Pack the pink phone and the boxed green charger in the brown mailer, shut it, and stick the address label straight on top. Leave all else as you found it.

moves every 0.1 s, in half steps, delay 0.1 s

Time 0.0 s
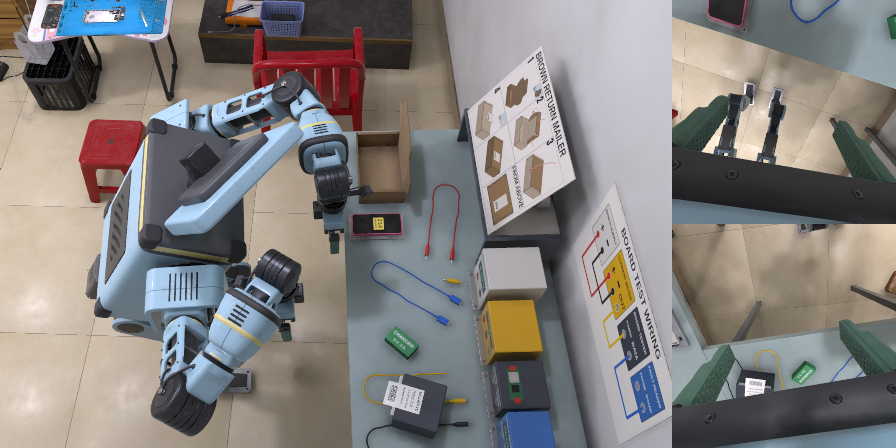C560 R474849397500600500492500600110e428815338 L501862456499600500507500400110e480818530

hold
B500502500
B501506499
B502513497
B503519495
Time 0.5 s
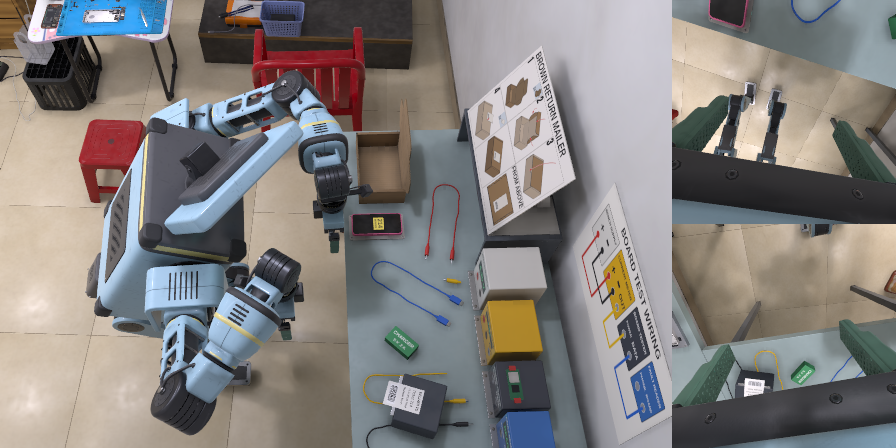C560 R473849398500600500493500600110e428815340 L501862457499600500507500400110e481818532

B503524494
B504528494
B504532493
B504534493
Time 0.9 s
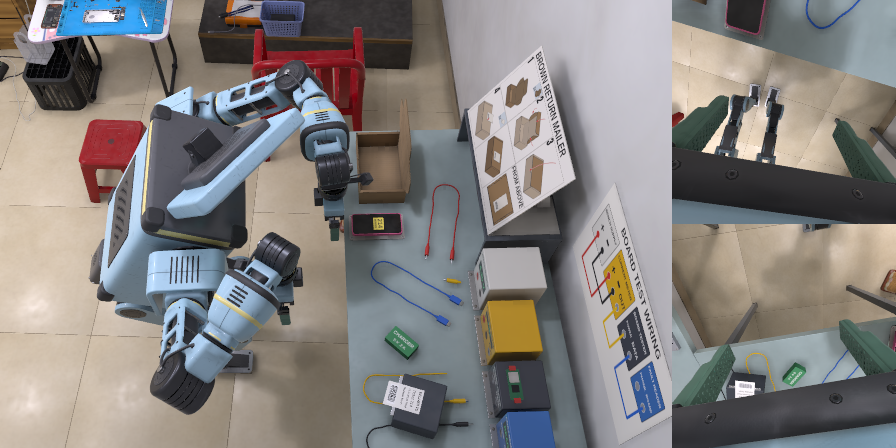C560 R473849409500600500495500600110e426815352 L502862468499600500505500400110e483818542

B505535492
B505534492
B504532493
B504529494
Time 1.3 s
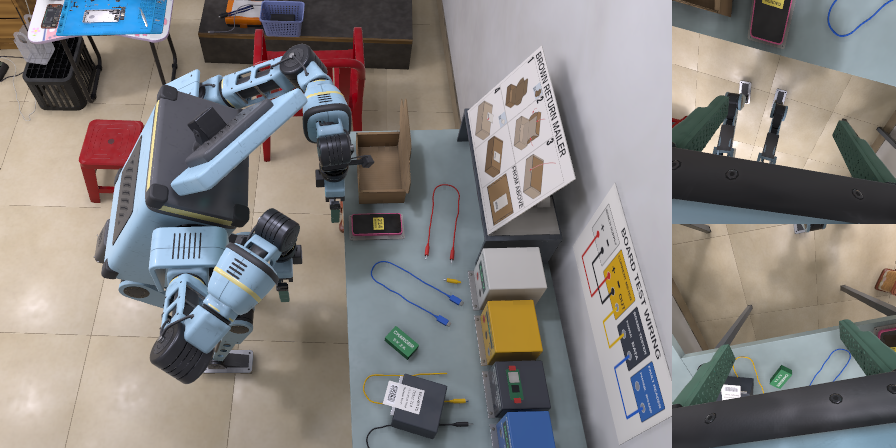C560 R473849423500600500497500600110e425815366 L503862481499600500502500400110e485818555

B504525494
B503520495
B502515497
B501509498
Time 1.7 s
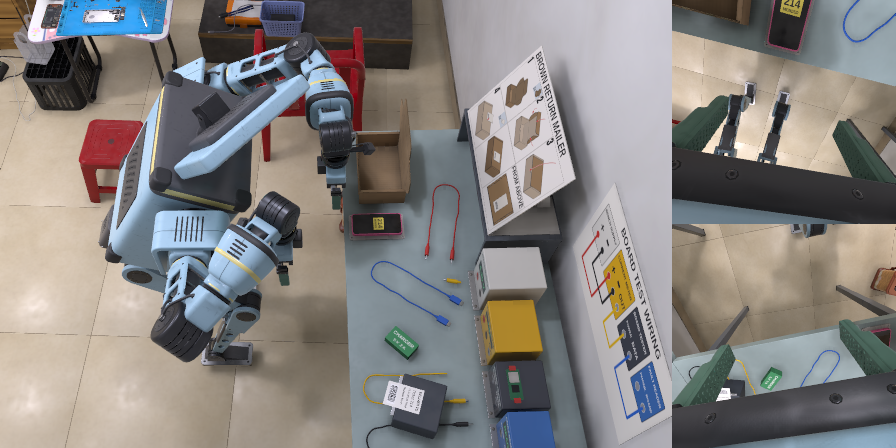C560 R473849431500600500498500600110e424815375 L504862489499600500501500400110e487818564

hold
hold
hold
hold
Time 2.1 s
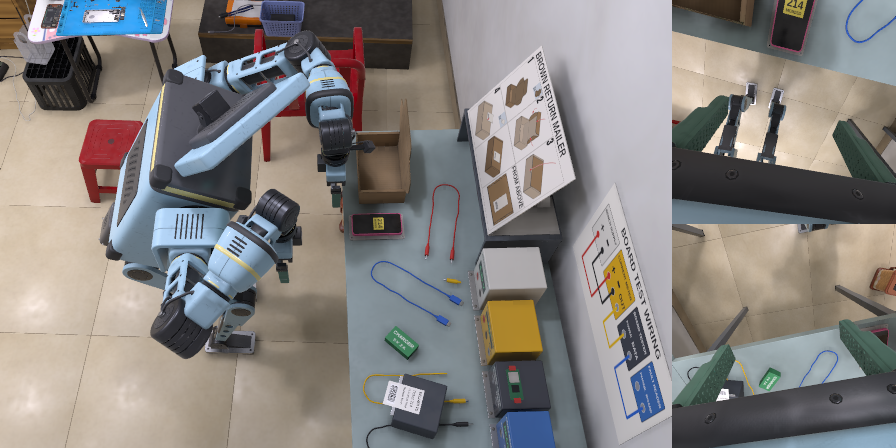C560 R473849431500600500499500600110e424815376 L503862489499600500501500400110e487818564

hold
hold
hold
R521536479503506487500 L514518501
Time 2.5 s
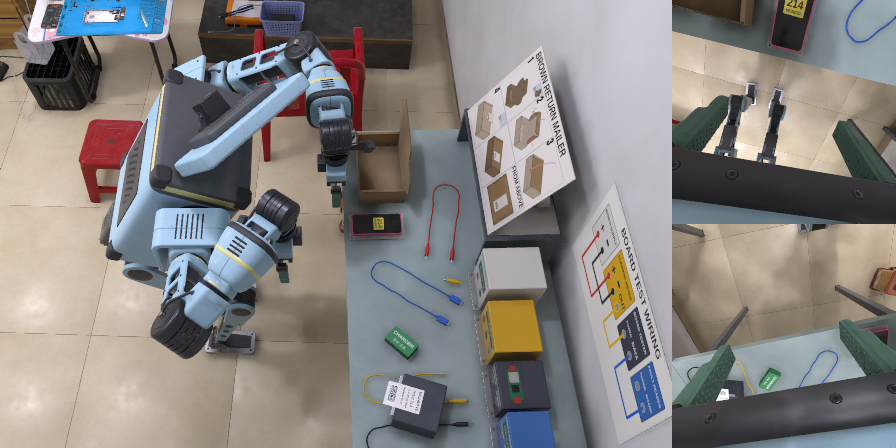C560 R473849432500600500499500600110e424815376 L503862489499600500501500400110e487818564

R543572460504512475500 L528536503500500500495
R551586451505512471500 L536544502
R549584452505512471500 L536542502
R548584454506514469500 L533542503
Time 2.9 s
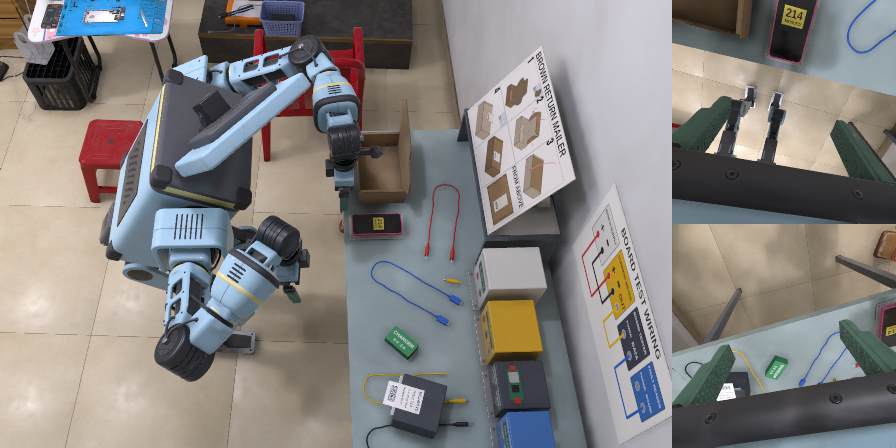C560 R482866422520598502507496600110e423837366 L510870490499600500501500400105e490824564

R548584454504514468500 L533542503500500500496
R549584452503512470500 L533540503
R551584451503512470500 L535542504e507518498
R551582451505514471500e475662526 L535542504500500497500
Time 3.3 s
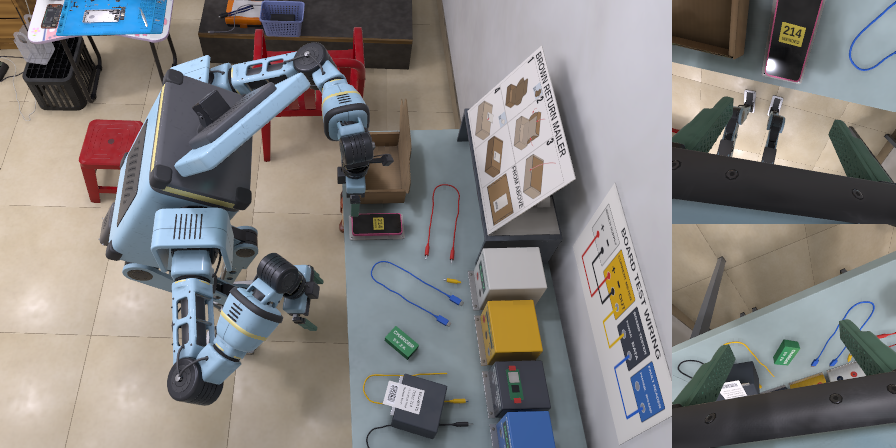C560 R493884412542591503515489598110e422874364 L518879490499600500501500400101e493829564

R552578452505516474493e464630533 L533542503500500497495
R562568455503520482500e480568523 L532540504
R572556462503522492489 L532540504
R557532475503518500500 L526528502
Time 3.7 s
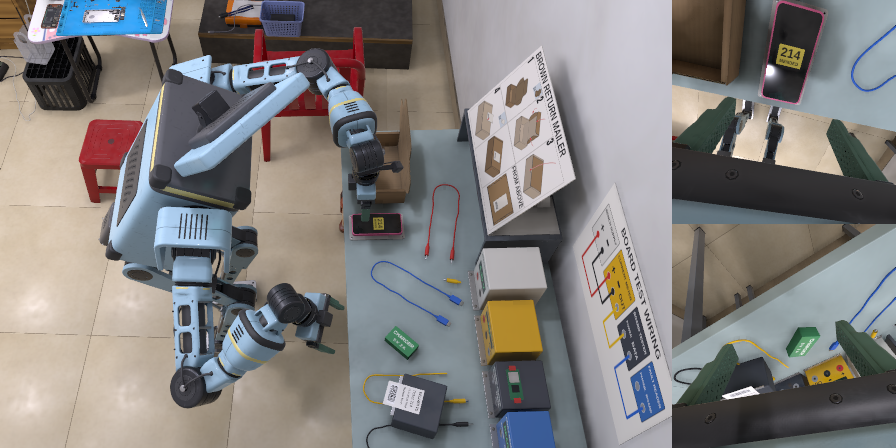C560 R507899403554584500526483595092e419890368 L525888491500600500501500400096e494834563

R534510488502512504500 L514518501
R524496495502508504500 L507510500
R520496497501506506500 L507510500
R521498499502506507500e517434485 L509510502
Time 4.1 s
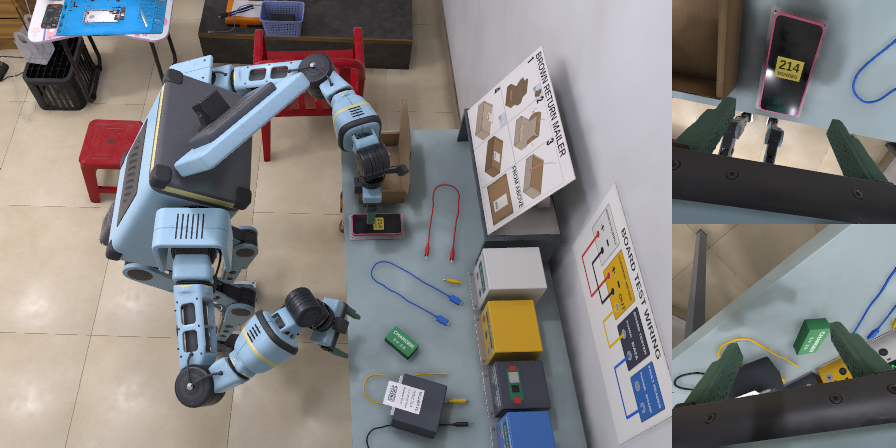C560 R513900401551586498533483593092e423880365 L527892491500600500501500400096e495836562

R521500496502506507500e513434487 L509510502
R519498492502508507500e524476498 L509510502
R521496496502508507489e538522509 L510512500500500500496
R526496502503508510500e557544518 L513516500
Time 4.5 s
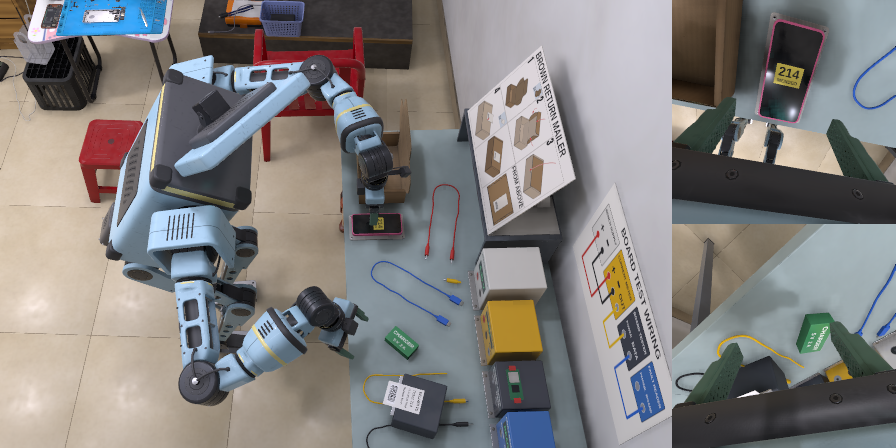C560 R517900400546589497540483590087e429875365 L529894491500600500501500400092e495838561

R530492503503508512500 L514518501
R530490503503508515500 L516522502
R533488503503510515491 L516518502
R545486504504514521500 L509510502
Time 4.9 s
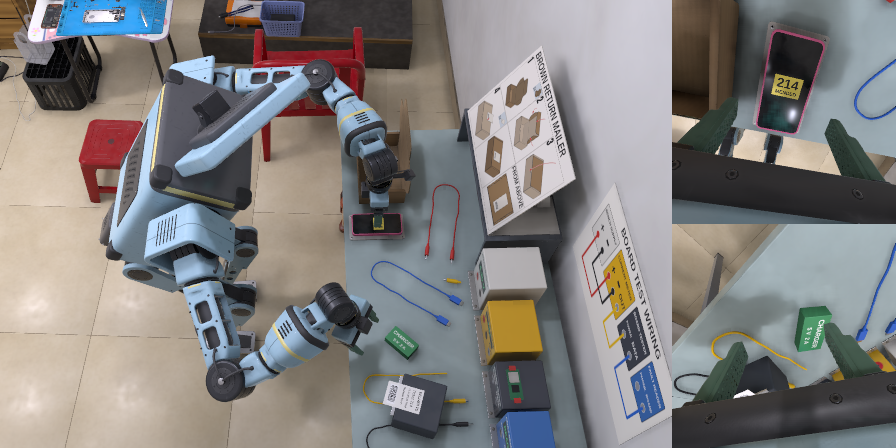C560 R524898401536593496547485587072e444882371 L533898492500600500501500400092e496841560

R556484505507518528494e605488547
R561490509507518530500e596468546
R561498506505520529500e586460546
R561514506505520529500e578462550
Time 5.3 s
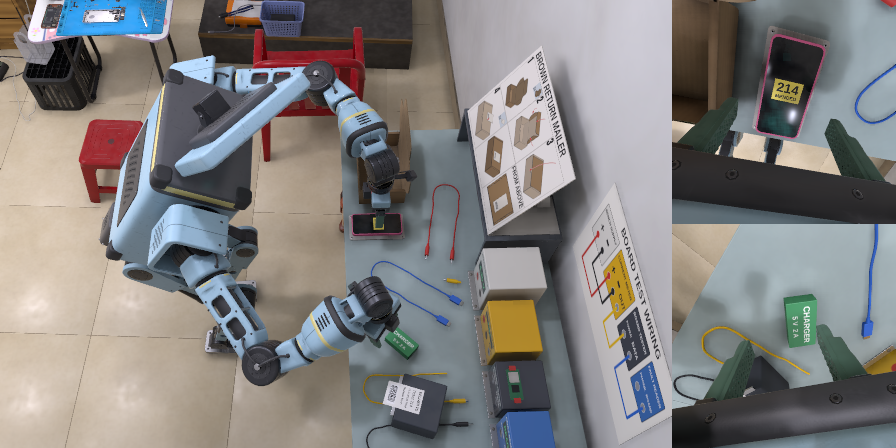C560 R537896402513599498561493579066e465878381 L533899492500600500501500400092e496841560

R558524507507518528500e567466551
R536518505505512516500e540478533
R513508500e511492509 L500502500
R500502497
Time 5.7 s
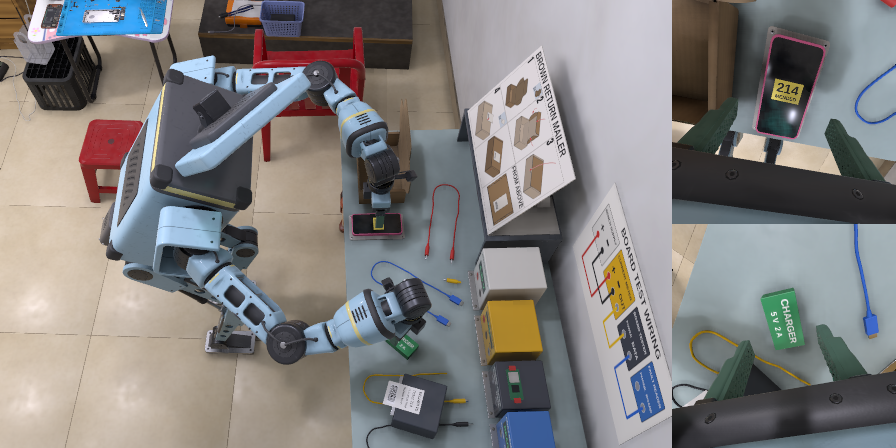C560 R545899403499600501569500573066e475872388 L533899492500600500501500400092e496841560

hold
hold
hold
hold
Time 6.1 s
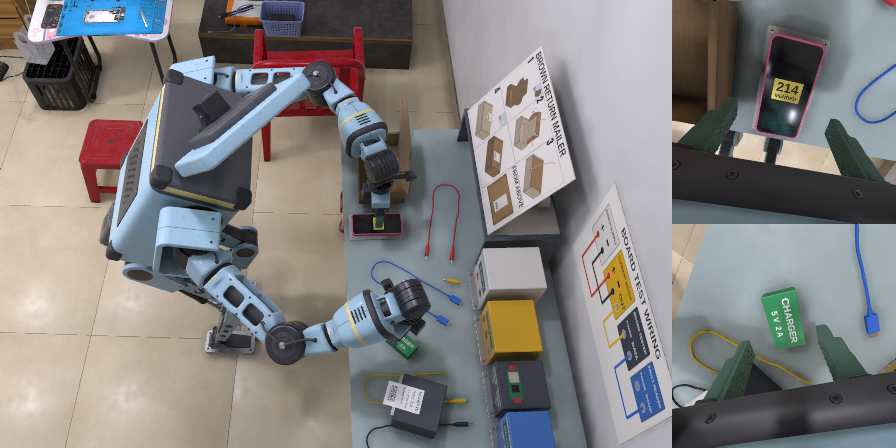C560 R545899403500600501569500573066e475873388 L533899492500600500501500400092e496841560

R502502501
hold
hold
hold
R502532497e492504494 L500534497
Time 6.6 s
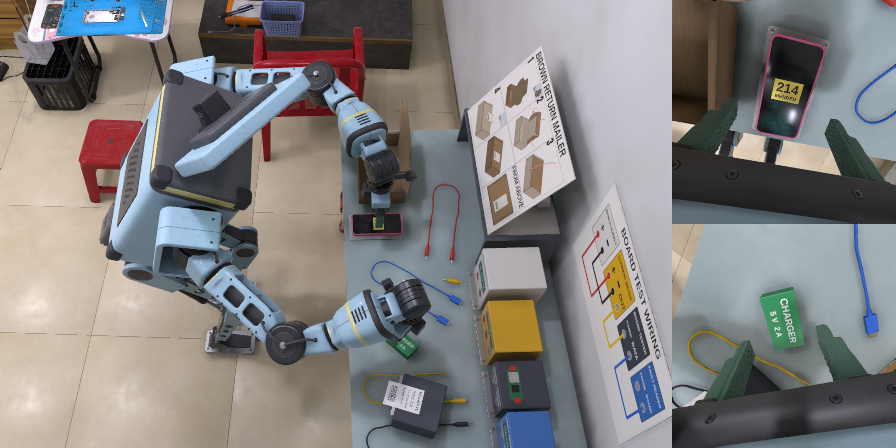C560 R545900403500600501569499573066e475873388 L533899492500600500501500400092e496841560

R504564495e487504487 L501566496
R502572497e485504486 L501576496
R501558498 L502562497
R500544500 L500548500
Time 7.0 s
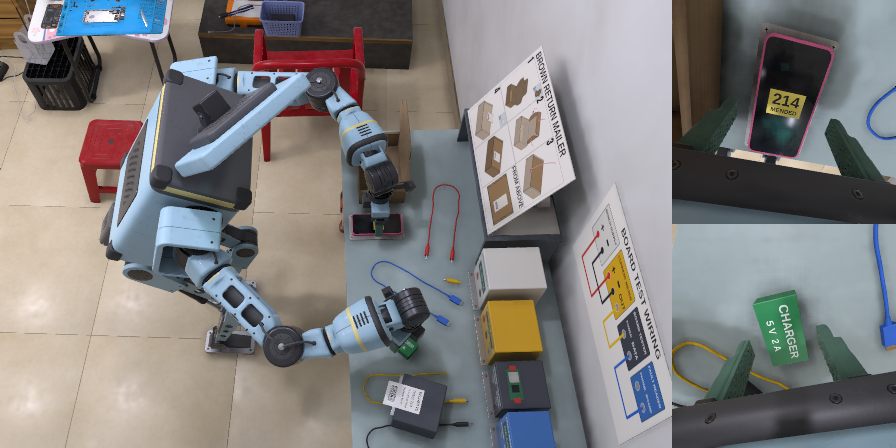C560 R546913402500600501569500573066e472874386 L533913491500600500501500400092e497849559

R500534500 L500536500
R500518500 L500520500
hold
hold
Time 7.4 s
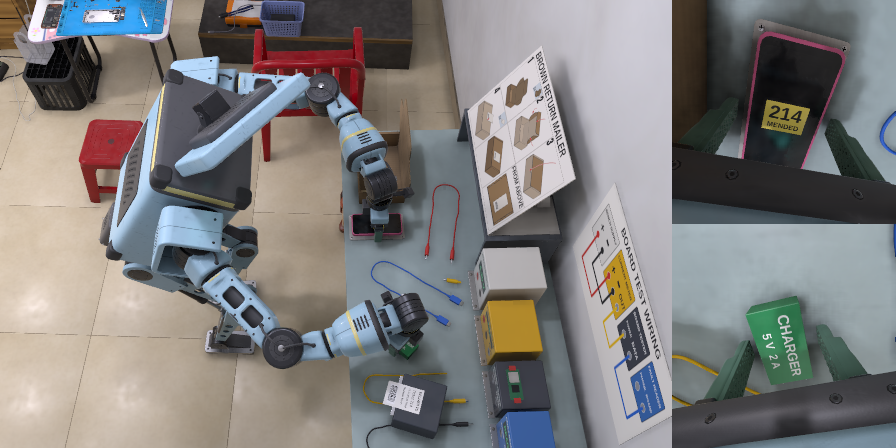C560 R546918402500600501569499573066e472876386 L533918491500600500501500400092e498851559

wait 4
R498498499
hold
hold
hold
R500500500500500500469 L500500500500500500468
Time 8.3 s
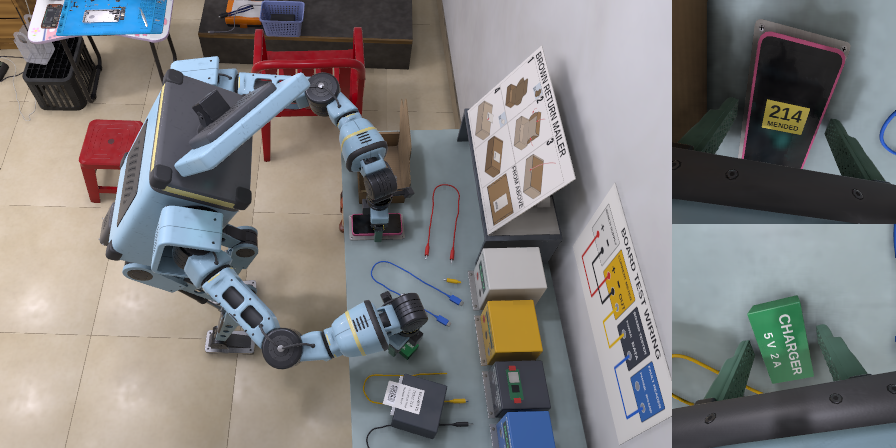C560 R546917402500600501569499573066e471876386 L533918491500600500501500400092e498851559

hold
hold
hold
hold
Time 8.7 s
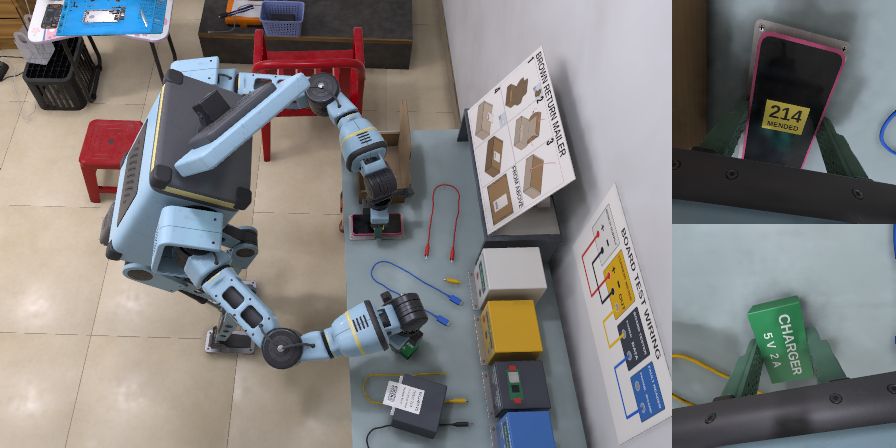C560 R546917402500600501569499573044e471876386 L533918491500600500501500400069e498851559

hold
R500484500500504500500 L499484502500508500500
R500456500500510500500 L498458503500520500500
R502432501500514500500 L495440504500530500500e497464508
R500428503499518502500e510462503 L492442507500536500500
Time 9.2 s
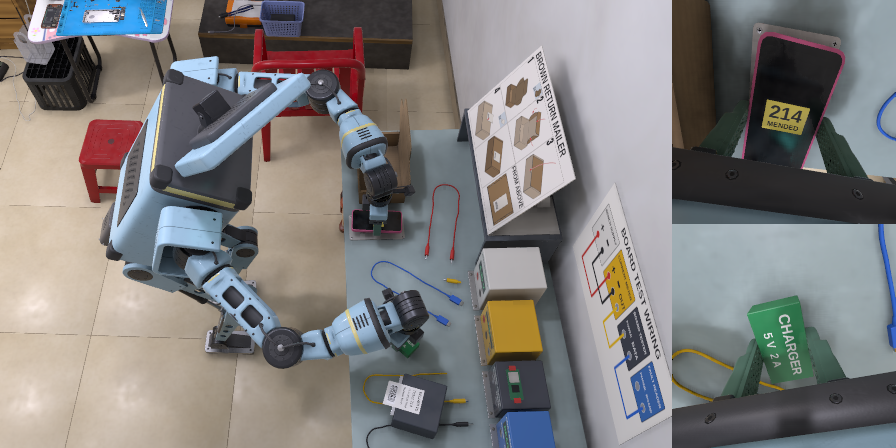C560 R546909402500600501573499568044e473873386 L533910491500600500487500401069e497847560

R498434506499522502500e504452498 L493452512500538500500
R497438510500524500500e502452497 L493462522502538501500
R496446522500524500500e503454500 L493470532502538501500
R492456537500526500500e500460500 L494480541500538500500
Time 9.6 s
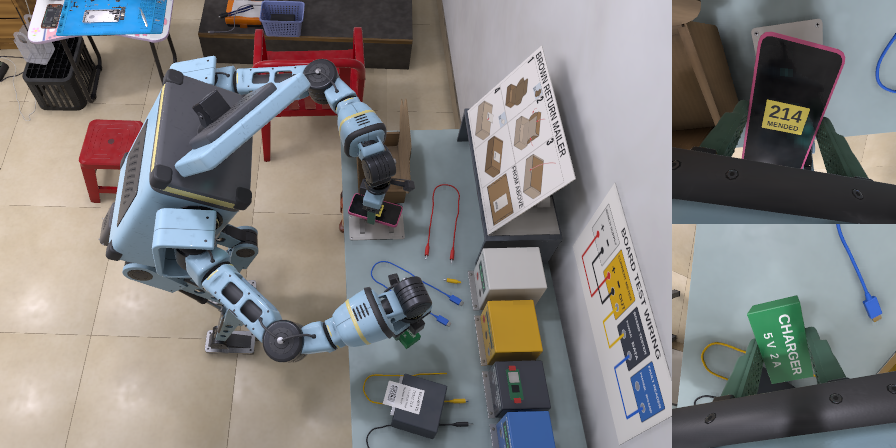C560 R545896405500600500584500554044e474862386 L531902496500600500459500409069e497843566

R489468550500524500500e503462502 L494486548500536500500
R487482560500520500500e500472503 L493492552500536500500
R486492567500518500500e507486508 L495492552500538500500
R484498571500518500500 L497492553502538501500
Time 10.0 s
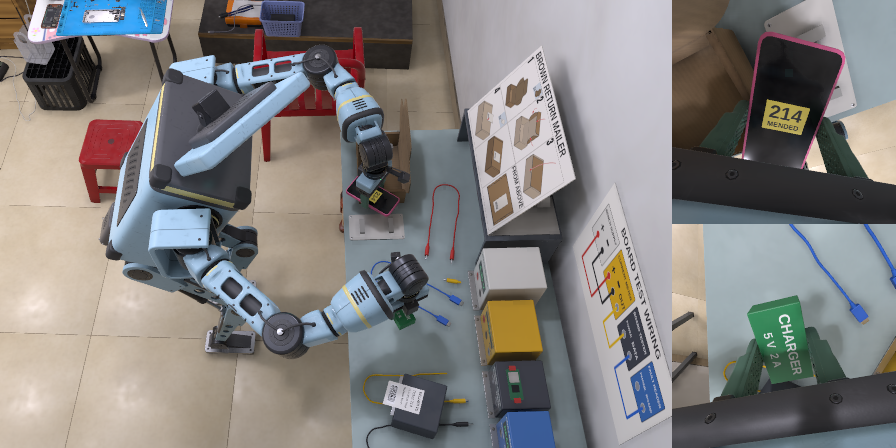C560 R542891417500600500592500540044e475856387 L530899507501600500435500424069e497841578

R482502572500518500500e515496514 L497496553502538501500
R485496572501518498500e512486514 L499494550500538500500
R484498571502518501500e517486521 L501498551500536500500
R485500572502518501500e520490523 L504498551500536500500
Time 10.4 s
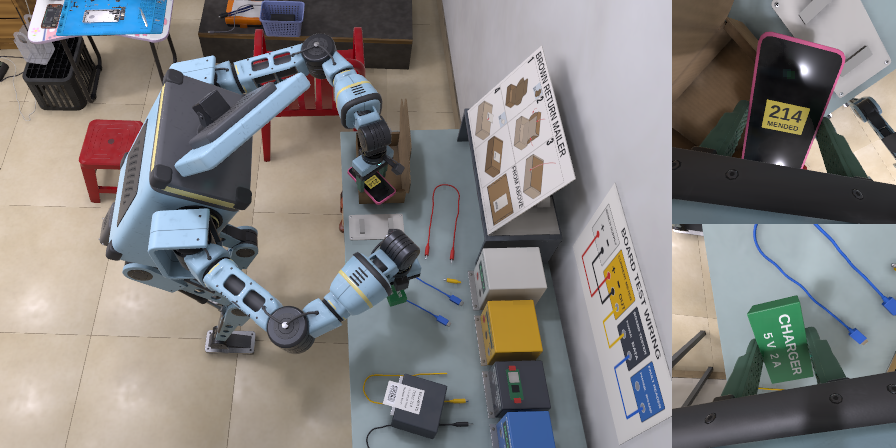C560 R539890433500600500596500526044e478854390 L530898518500600500416500446069e495841588

R485504572500518500500 L505502549502538501500
R482500572500518500500 L508502549502538501500
R485492572501516498500 L512496547501538498500
R484500571500516500500 L509504547500538500500
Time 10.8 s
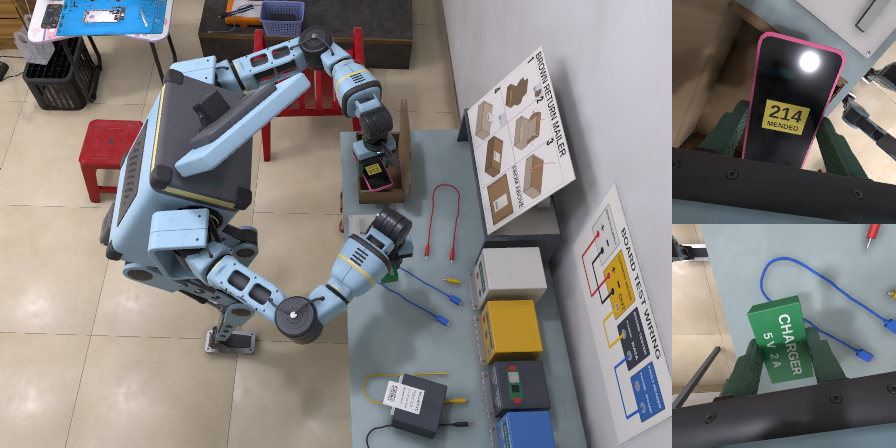C560 R536891447500600500599500515044e481854394 L532899528500600500405500469069e494843595

R484502571500518500500 L510504546500536500500
R485500572502518501500 L512504547500536500500e488502531
R487498556502514501500 L508504536500530500500
R493500525 L504500518
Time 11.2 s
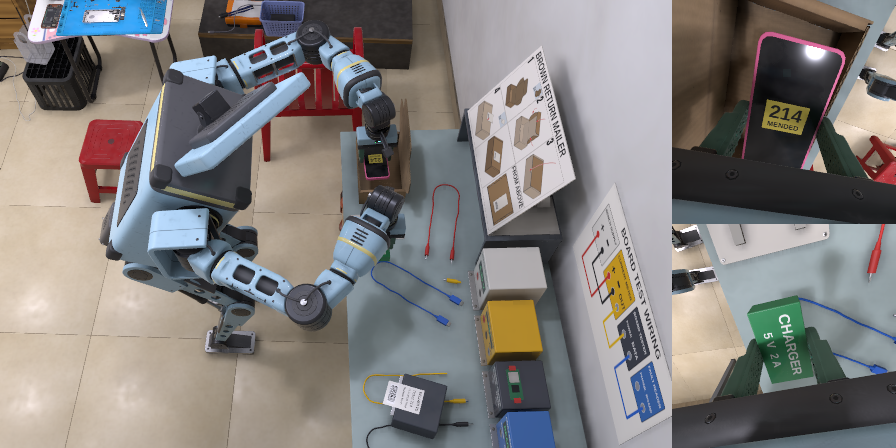C560 R532891464500600500600500501044e488853403 L534900539500600500400500498069e491845604

R498500503
hold
hold
L500500500
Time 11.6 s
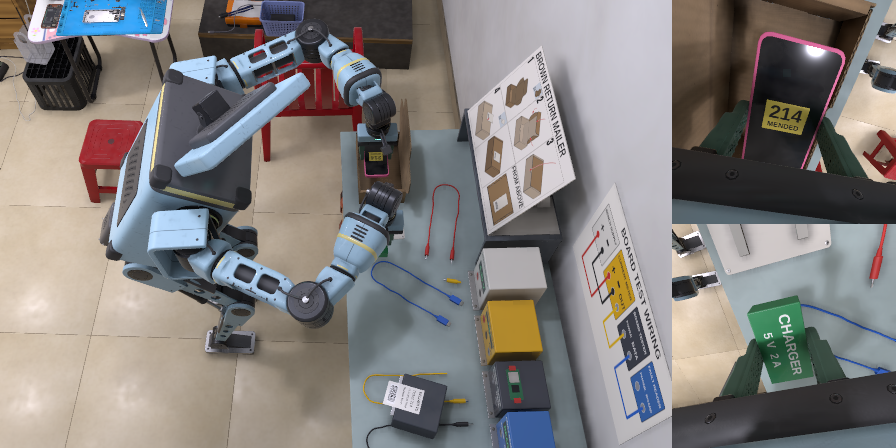C560 R532891464500600500600500500044e488854403 L534900539500600500400500499069e491845604

L501504498
R500500500 L510532497
L517560498
L511574499
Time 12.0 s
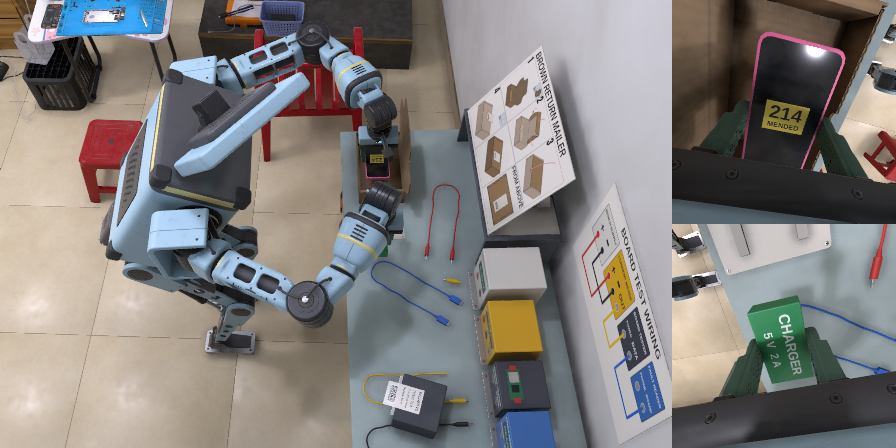C560 R532891464500600500600500500044e488854403 L536907539500600500400500499069e492849603

L504570501e505528496
L500556500
L500538500500500500510
L500520500500500500509
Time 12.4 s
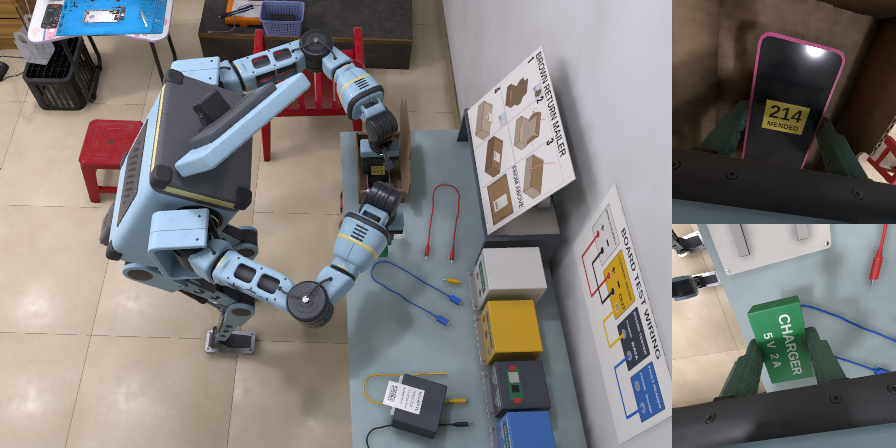C560 R532891464500600500600500500044e488854403 L537919539500600500400500499075e493854602

hold
hold
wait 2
L498460499
L498416503500500500482
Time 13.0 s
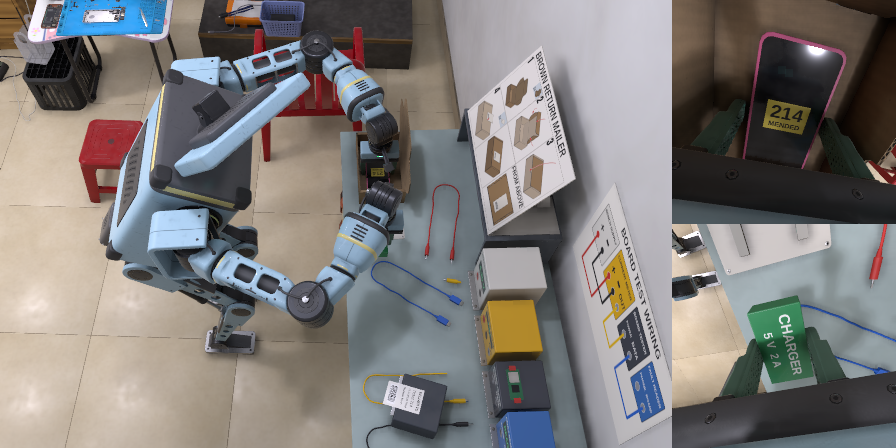C560 R532891464500600500600500500044e488854403 L537919539499600500400499499078e493853602

L494400518498500499500
R500498507e498500499 L485414536496500499460e475456539
R497500543e513494525 L479428557493500500500
R492500582 L477440576490500500480
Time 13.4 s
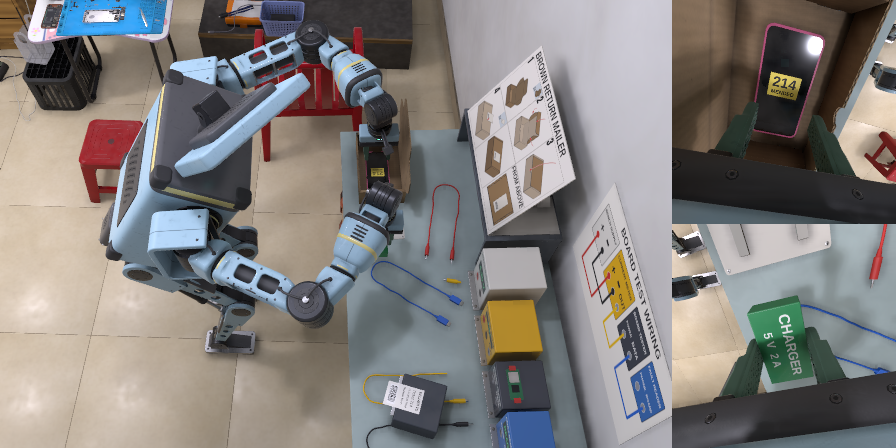C560 R532891465500600501600500500044e489853406 L535899544501600498400500499039e488844611

R495502599498500499500 L486444585487500500500
R499506600 L496444585484502501500
R504508596 L504442581483502502500
R507510596 L506440580483500502500
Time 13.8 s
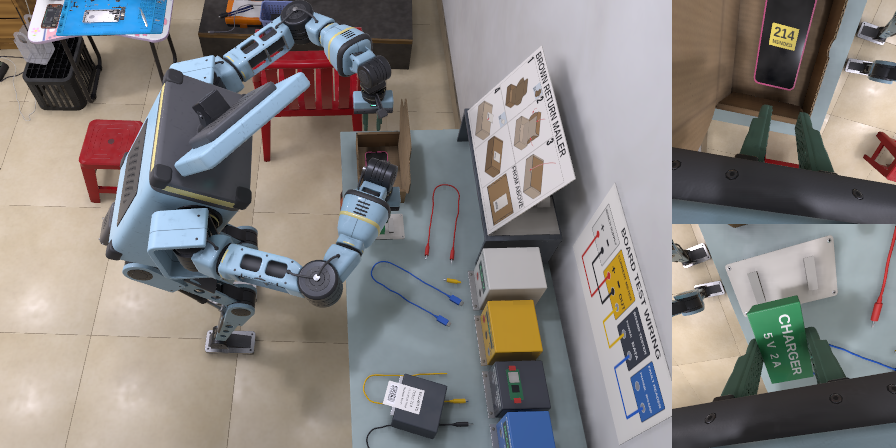C560 R531892487500600500600500500044e496852423 L533886562501599487400501500026e478844626

R510512599 L509440580483500499500
R510512599 L514442577483500499500e468490528
R510512599 L540450553483500499500
R510512596 L569462522486500499500
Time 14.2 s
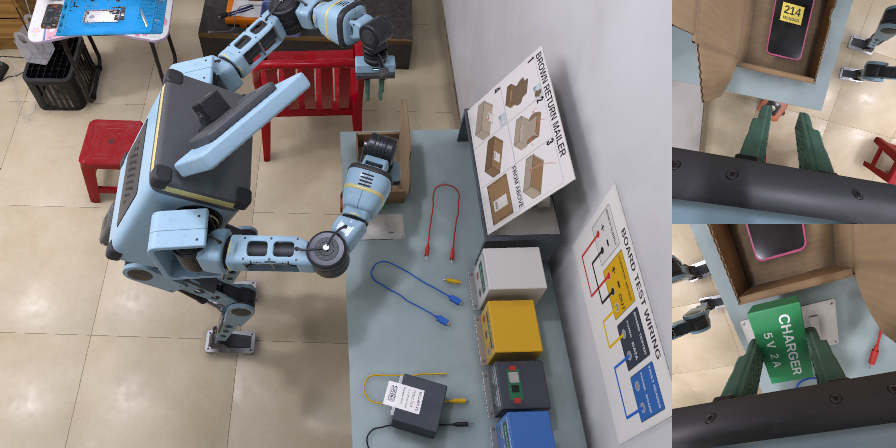C560 R533894508500600500600500500044e499853443 L536873579500597474400500500026e472842631

R511512594 L590480488490500500500
R510510589 L592494469493498500500
R506506555 L555500474496500499500
R501502518 L519502489
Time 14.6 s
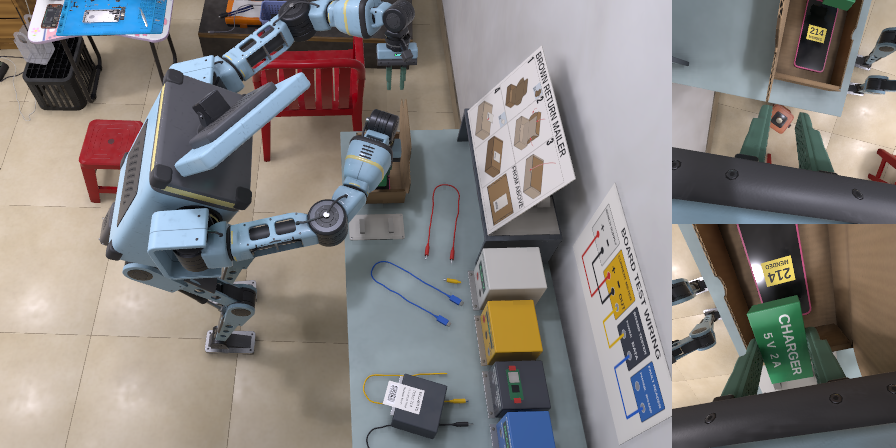C560 R535897528499600500600501500044e498852462 L553870577500594466400499500026e483841617

hold
hold
hold
hold
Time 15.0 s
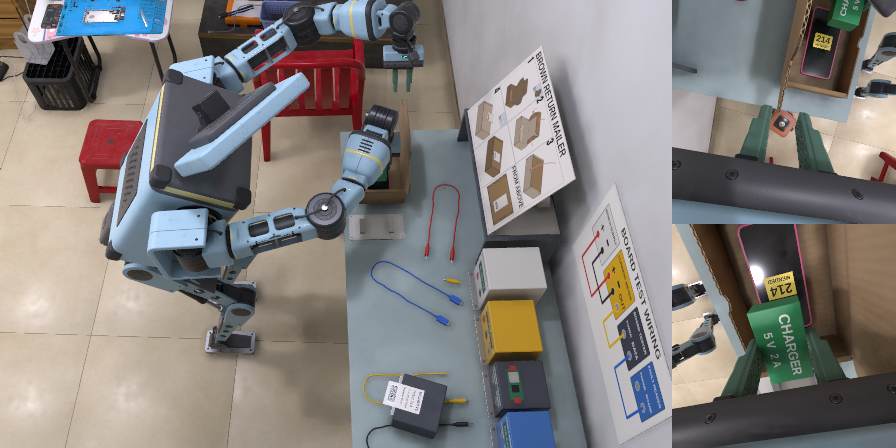C560 R535897528500600500600500500044e498853462 L554870576500594466400500500026e483841617

hold
L501500498
hold
hold
